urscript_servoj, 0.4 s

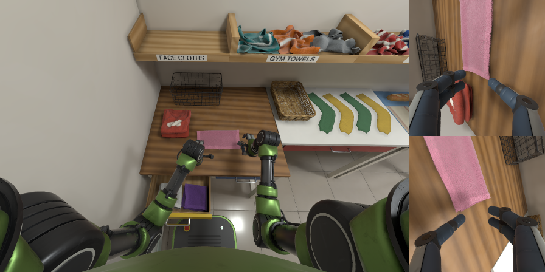R joints 8 -1 107 15 -103 2, 553 -231 865, 69 11 -71, 71 -25 65, 40, tips 0 -29 145, 12 28 146, -12 28 147. L joints -29 -2 108 -2 -98 20, 515 24 867, 73 -12 -67, -67 9 -74, 40, tips 0 29 145, 12 -28 146, -12 -28 147. Torso joints 647. Base. Head 0 57. Camera 102 -1 1639, 54 0 -84, 0 -100 0
servoj([0.1397, -0.0148, 1.8661, 0.2590, -1.8052, 0.0418]) # right
rq_move(174) # right
set_thumb([0.000, -0.029, 0.145]) # right
set_index([0.012, 0.028, 0.146]) # right
set_middle([-0.012, 0.028, 0.147]) # right
servoj([-0.5080, -0.0405, 1.8881, -0.0345, -1.7120, 0.3563]) # left
rq_move(175) # left
set_thumb([0.000, 0.029, 0.145]) # left
set_index([0.012, -0.028, 0.146]) # left
set_middle([-0.012, -0.028, 0.147]) # left
set_torso([0.647])
set_base([0.000, 0.000, 0.0000])
set_head([-0.0003, 0.9989])

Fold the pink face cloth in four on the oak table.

servoj([0.1741, 0.0701, 1.7908, 0.4347, -1.8338, 0.3048]) # right
servoj([-0.5274, 0.0197, 1.8639, 0.0793, -1.7501, 0.5898]) # left
rq_move(174) # left
set_middle([-0.012, -0.028, 0.146]) # left
set_base([0.000, 0.000, 0.0001])
set_head([-0.0003, 0.9979])
